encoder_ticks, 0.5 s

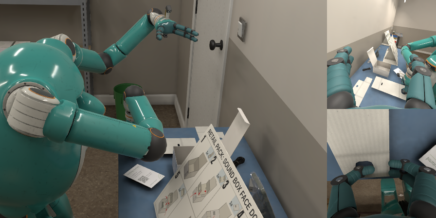R joints 79 9 -74 98 -115 94 13, 294 118 21, 0 2 -100, -2 -100 -2, 27, tips 0 -23 129, 12 22 130, -12 22 130. L joints 37 56 25 92 126 -85 49, 463 317 401, 29 -95 -8, -95 -30 5, 126, tips 0 75 145, 12 -74 147, -12 -74 147. Torso joints 469. Base. Camera 251 -1115 834, 11 88 -46, 99 -10 4
2943,2151,1209,3167,745,3114,2197,27,0,-23,129,12,22,130,-12,22,130,2467,2683,2335,3093,3486,1078,2602,126,0,75,145,12,-74,147,-12,-74,147,469,0,0,2048

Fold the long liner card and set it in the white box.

3084,2233,1285,3280,921,3162,2262,13,0,-10,123,12,12,125,-12,12,125,2466,2683,2335,3093,3486,1078,2602,126,0,75,145,12,-74,147,-12,-74,147,469,0,0,2048
